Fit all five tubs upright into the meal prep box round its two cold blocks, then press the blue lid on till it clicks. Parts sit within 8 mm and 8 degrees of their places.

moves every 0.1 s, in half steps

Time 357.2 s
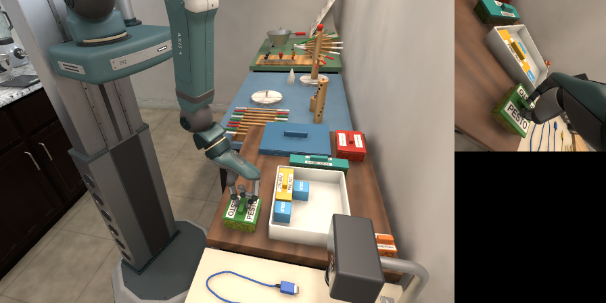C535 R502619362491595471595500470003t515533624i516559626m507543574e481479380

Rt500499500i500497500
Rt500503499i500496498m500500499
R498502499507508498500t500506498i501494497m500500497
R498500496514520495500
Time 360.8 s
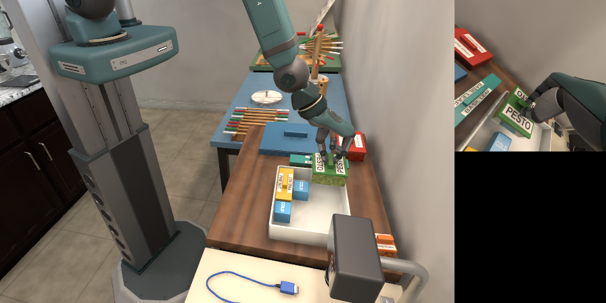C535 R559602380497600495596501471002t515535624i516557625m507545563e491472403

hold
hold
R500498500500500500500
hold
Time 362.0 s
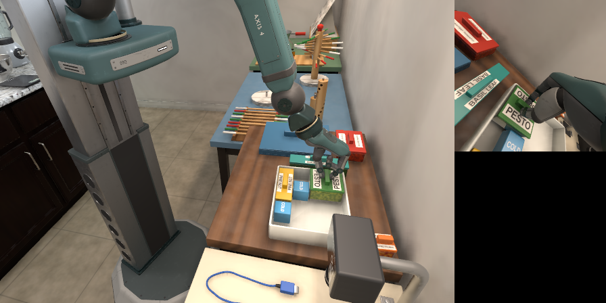C535 R559616379498600494596500471002t515535624i516557625m507545563e495483401

R500518500
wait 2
R500502500500500500500
hold
Rt501506498i501494498
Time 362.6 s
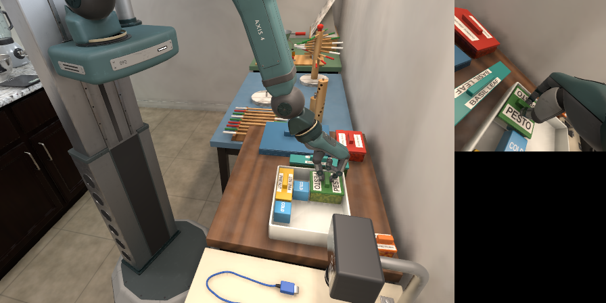C535 R559617379499600494596500471002t515535624i516557625m507545563e496485401

Rt500502499i500498499
R498500499t500499500i500501500
R498498499t500497500i500503500
R500494500t500495500i499505500
R502478497t500484500i499517500m500498503
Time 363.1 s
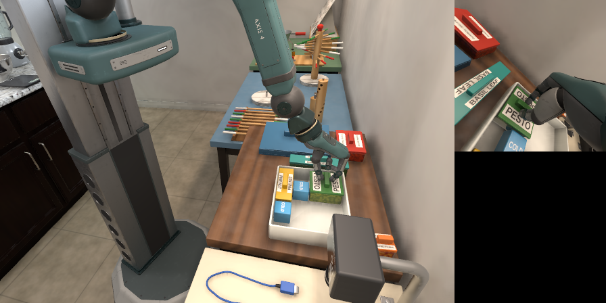C535 R559617379498600494596500471008t515530624i515561625m507545563e495485401

R504460488t500487500i499515500m500499503
R514462455494500501500t500491500i500510500m500499508
R526476421490498503500m499499507
R533492402489496504500m499500506
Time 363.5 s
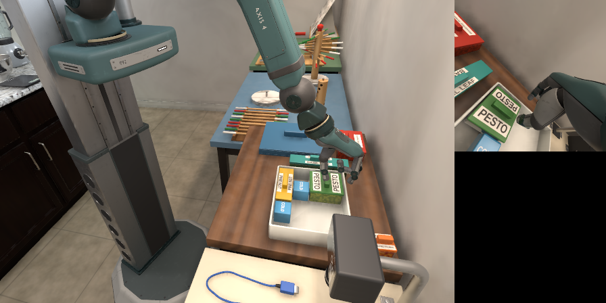C535 R563610367497599489596500472025t515519624i515574625m506543571e493482398

R536498399489496504500m500500504
R533500399488496503500
R532498400488496503500
R532502400488496503500
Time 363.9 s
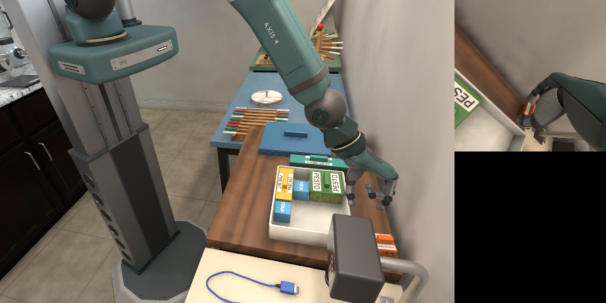C535 R570610346494598481597501474025t515519624i515574625m507543574e492492390

R528508408489496501500
R519516436492496501500
R510518467
R504512485
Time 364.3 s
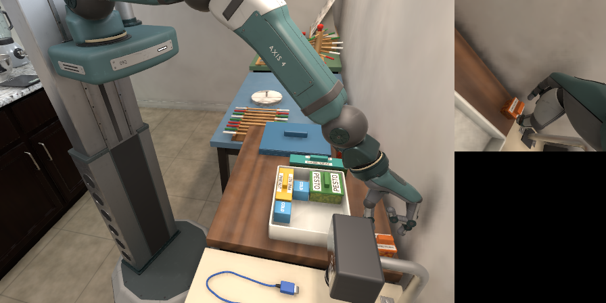C535 R574613334493597476597501476025t515519624i515574625m507543574e491504386

R501504496498500499500
R498502499
hold
hold
hold
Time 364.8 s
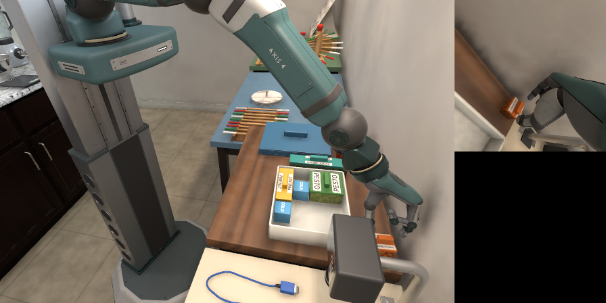C535 R574613333494597475597500476025t515519624i515574625m507543574e491505386

R503512500494494501500t500505500i500495500
R504524498489488501500
R504528498492490501500t500505500i500495500
R500522500t500504500i500495500
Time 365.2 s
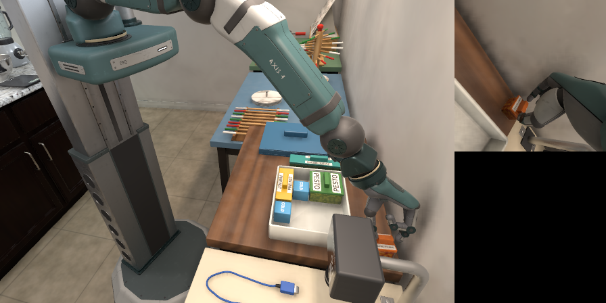C535 R575618333495595470598500482018t515524624i515569625m507543574e491509386

R500512500t500504500i500495500
Rt500504500i500495500
Rt500500499i500499500
Rt500502499i500497499m500500499
R500500497506508499500m500500498
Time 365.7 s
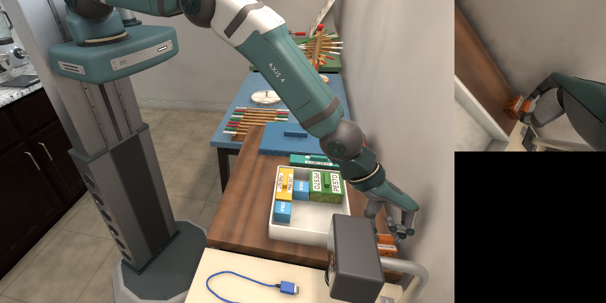C535 R574619333495595470598500482015t515525624i515566626m507543574e491511386

R500498497512516497500t500504500i500496499
R501498496516522495500m500500498
R500498497519524495500
R500498497519526495500m500500498
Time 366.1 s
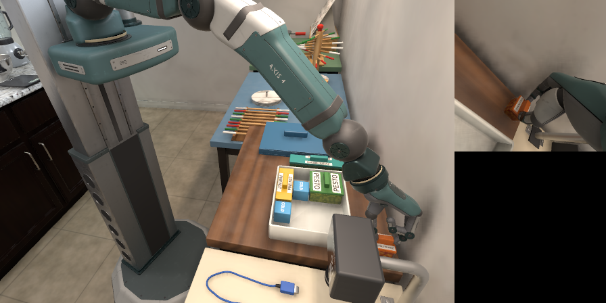C535 R574619333494598482595500468014t515526625i515566625m507543571e491512385

R498498496518526493500
R498500496517526491500
R500500497516526489500
R500500497513520493500
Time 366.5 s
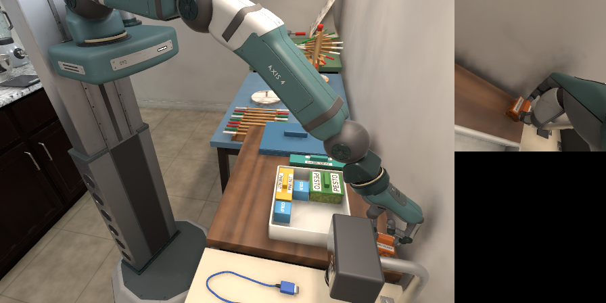C535 R574619332498600496586500450014t515526625i515566625m507543570e490513384

R498500496509514495500
R498500499505508496500
hold
hold
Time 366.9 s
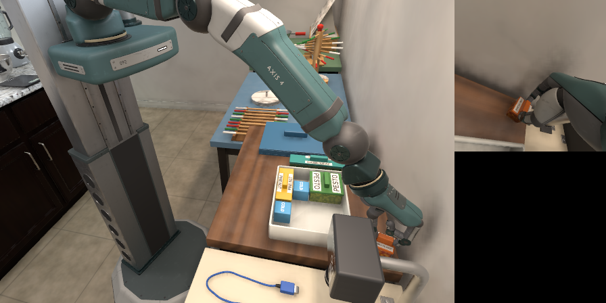C535 R574619332500600501583500444014t515526625i515566625m507543570e490513384

hold
R500472500t501505499i501495499
R500440500m500501498
R495414506t500506499
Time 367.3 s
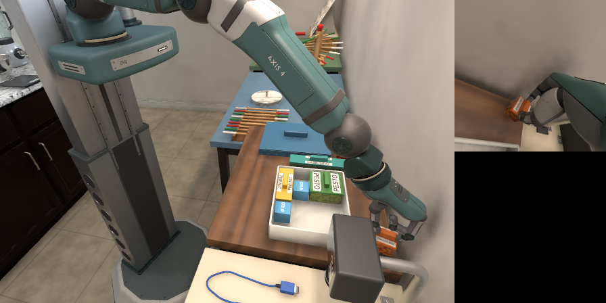C535 R575613332501600500583500444014t515526625i515566625m507544570e490506384

R488408519499498502500m500500498
R475432549499492502500m500500498
R459466579498488503500
R451488596498486503500
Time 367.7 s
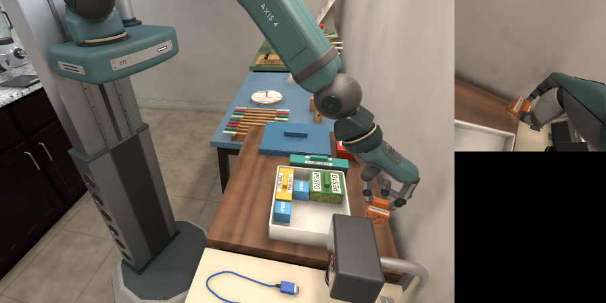C535 R569599342500600499585499448014t515526625i515566625m507544567e489485388

R448498599498484503500
R448502599498484503500
R448502599498484503500
R449500602498482503500
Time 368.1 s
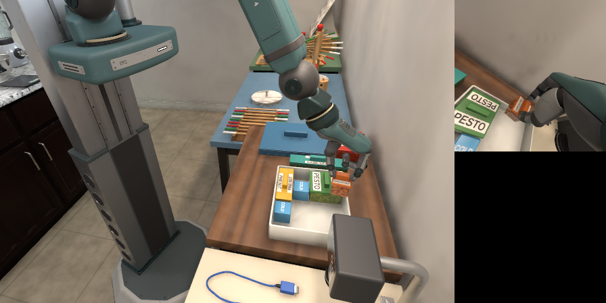C535 R558598363499600496591499458014t515526625i515566625m507544567e488472395

R449500602496482502500
R451504599496482502500
R455506591498482503500
R469512567499488502500
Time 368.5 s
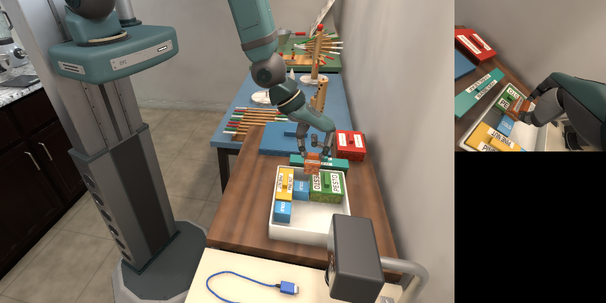C535 R547599383499600493596499471014t515526625i515566625m507544567e488465404

R482518539500494500500
R494514518
R498506506502498501500
hold
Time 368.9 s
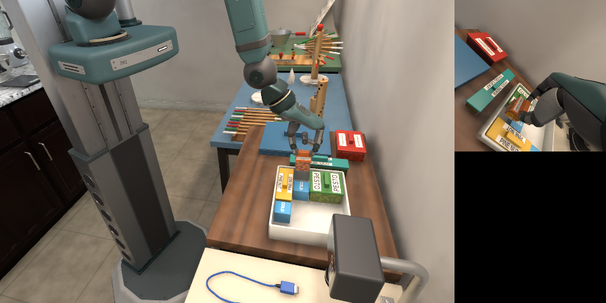C535 R544601388499600493597499474014t515526625i515566625m507544567e489466406

hold
hold
R500516500
R499532502501500498500
